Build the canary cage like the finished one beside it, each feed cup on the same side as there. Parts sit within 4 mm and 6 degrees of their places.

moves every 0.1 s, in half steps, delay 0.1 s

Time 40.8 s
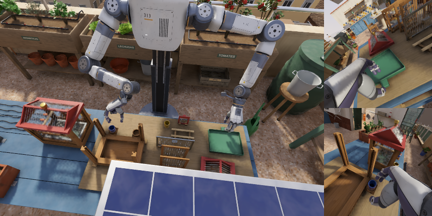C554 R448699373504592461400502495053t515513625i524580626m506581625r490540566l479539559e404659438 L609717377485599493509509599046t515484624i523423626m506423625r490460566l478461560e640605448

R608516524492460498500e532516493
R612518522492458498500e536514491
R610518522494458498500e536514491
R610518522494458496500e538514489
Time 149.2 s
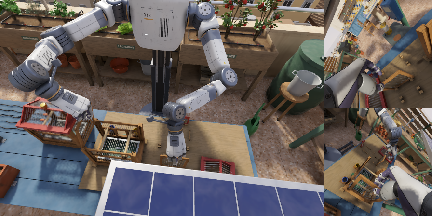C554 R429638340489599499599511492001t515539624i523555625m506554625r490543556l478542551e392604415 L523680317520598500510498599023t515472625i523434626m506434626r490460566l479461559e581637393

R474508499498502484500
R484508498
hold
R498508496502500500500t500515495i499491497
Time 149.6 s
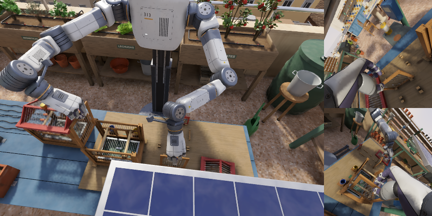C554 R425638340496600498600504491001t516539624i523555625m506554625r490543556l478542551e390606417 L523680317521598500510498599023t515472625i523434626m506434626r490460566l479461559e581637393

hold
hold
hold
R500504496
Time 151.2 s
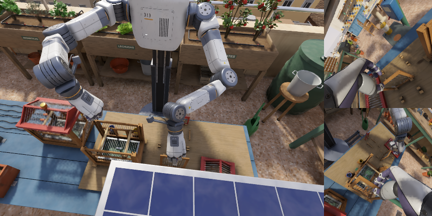C554 R439635339460592502591540492001t515538625i523554625m506555626r490543556l478542551e401599408 L523681316521598500510498599023t515472625i523434626m506434626r490460566l479461559e581637393

hold
hold
hold
hold
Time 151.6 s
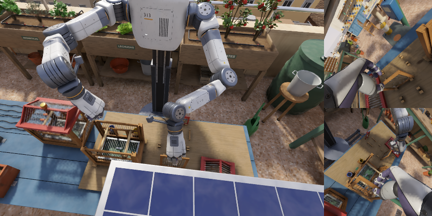C554 R439636339460592502591540492001t515538625i523554625m506555626r490543556l478542551e402599408 L523681316521598500510498599023t515472625i523434626m506434626r490460566l479461559e581637393

R502510500498502502500
R502518502498506506500e494500504
R502518504
R502510502498502502500
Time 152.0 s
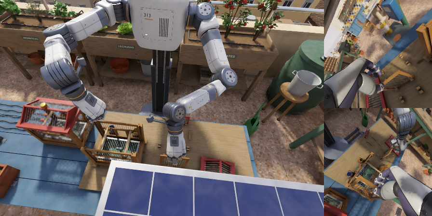C554 R439638340457590502590543489001t515538625i523554625m506555626r490543556l478542551e401599408 L523681316521598500510498599023t515472625i523434626m506434626r490460566l479461559e581638393

R502506502
R502504502498502500500
R502502502498502500500
R502502500498502500500
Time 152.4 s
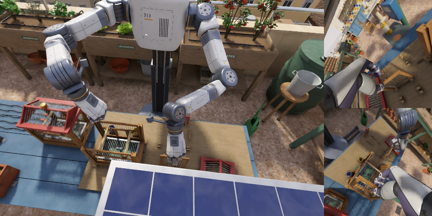C554 R439639340457591501590542488001t515538625i523554625m506555626r490543556l478542551e400600409 L523681316521598500510498599023t515472625i523434626m506434626r490460566l479461559e581637393

R502502500t502516494i499493497
R504502500500502500500
hold
hold
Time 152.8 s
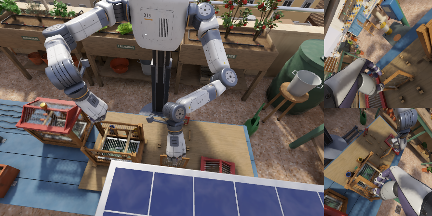C554 R440640340458591501590542486001t515538625i524554625m506555626r490543556l478542551e400600409 L523681316521598500510498599023t515472625i523434626m506434626r490460566l479461559e581637393

R498500500502500500500
hold
R498502498504500500500
R500502496504500500500
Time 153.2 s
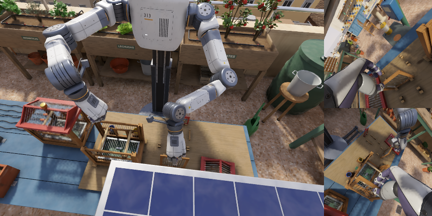C554 R440640340458591502590542487001t515538625i524554625m506555626r490543556l478542551e401600408 L523681316521598500510498599023t515472625i523434626m506434626r490460566l479461559e581637393

R500502494506500500500
R502502494
R504502496504496500500
R504500500502494500500
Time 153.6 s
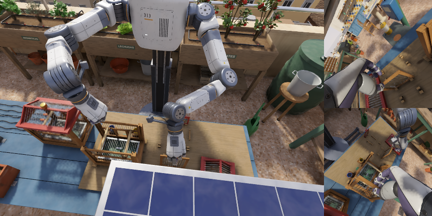C554 R440640339457590505590543489001t515538625i524554625m506555626r490543556l478542551e403600407 L523681316521598500510498599023t515472625i523434626m506434626r490460566l479461559e581637393

R504500502502494500500
R502500502500494498500
R492496502500496492500
R480492502498498486500
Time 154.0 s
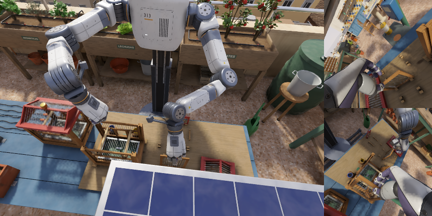C554 R440640339459591504591541493001t515539625i524555625m506555626r490543556l478542551e403600407 L523681316521598500510498599023t515472625i523434626m506434626r490460566l479461559e581637393

R468490501498500478500
R464490501499502474500
R460492501499502474500
R462496501498502476500
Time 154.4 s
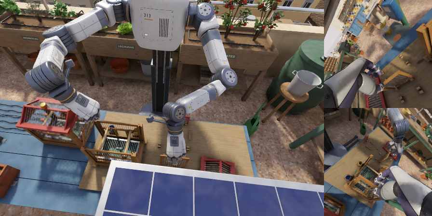C554 R434639339475597503596526492001t515539625i524555625m506555626r490543556l478542551e397602411 L523681316521598500510498599023t515472625i523434626m506434626r490460566l479461559e581637393

R460498503498502476500
R462500503498502476500
R468502503498502480500
R474500501498502484500
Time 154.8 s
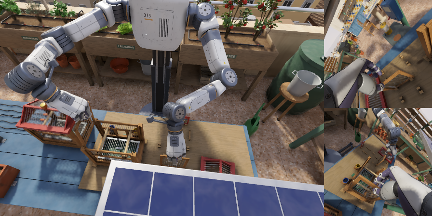C554 R427639340491600502599510490001t515539625i524555625m506555626r490543556l478542551e393605415 L523681316521598500510498599023t515472625i523434626m506434626r490460566l479461559e581637393

R486500502
Ri498492497m500493497
R500500500500500500500
hold
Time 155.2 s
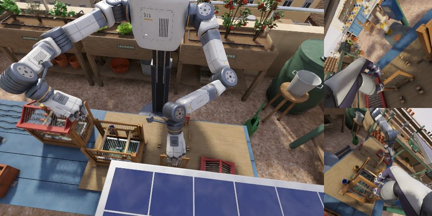C554 R425639340494600502599506490001t515539625i524555625m507555626r490543556l478542551e392606415 L523681316521598500510498599023t515472625i523434626m506434626r490460566l479461559e581637393

hold
hold
R498500500
R496500500500500498500
R492502500498500494500
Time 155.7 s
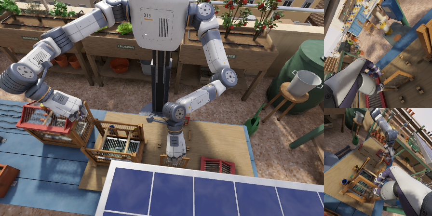C554 R425639340495600502599506490001t515539625i524555625m507555626r490543556l478542551e391606415 L523681316521598500510498599023t515472625i523434626m506434626r490460566l479461559e581637393

R488504502498500494500
R486512502500500494500
R490518502500500496500
R496528500e496506504
